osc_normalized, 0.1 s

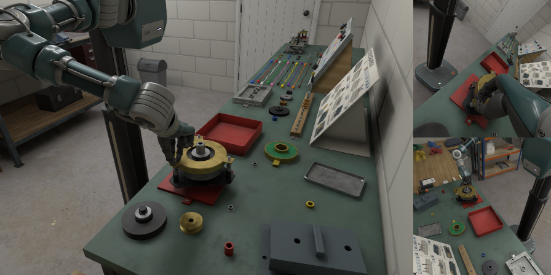R 379 -345 123, 0 1 -100, -16 99 1, 4, tips 15 35 124, 23 54 125, 6 56 125, -10 43 55, -22 42 51. Base. Camera 713 -848 534, -37 78 -51, 91 42 -2

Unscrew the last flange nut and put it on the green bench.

[0.000, 0.000, 0.000, 0.005, 0.000, 0.355, 1.00, 0.000, 0.000, 0.000, 0.000, 0.000, 0.000, 0.000, 0.000, 0.000, 0.000, 0.000, 0.000, 0.000, 0.000, 0.000, 0.000, 0.000, 0.000]
